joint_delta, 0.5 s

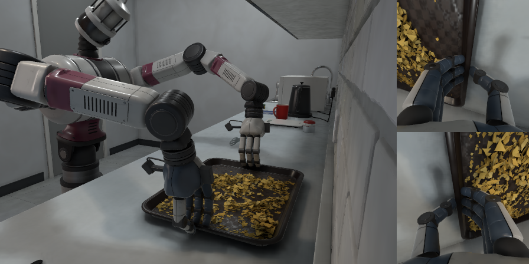R joints 114 41 62 60 123 71 102, 703 -330 29, 8 26 -96, 0 97 26, 6, tips 0 -19 144, 23 5 145, 0 4 145, -23 3 145. L joints 124 8 37 60 -27 -55 -69, 712 80 29, 8 -26 -96, 4 96 -26, 6, tips 0 20 144, 23 -6 145, 0 -4 145, -23 -3 144. Torso joints 163. Camera 930 -812 333, -41 89 -22, 91 42 2

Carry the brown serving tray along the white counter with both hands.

R543501499540497519542494t500523490i500489495m500491496r500492496 L546527499533503479497494t500479491i500511495m500508496r500507497
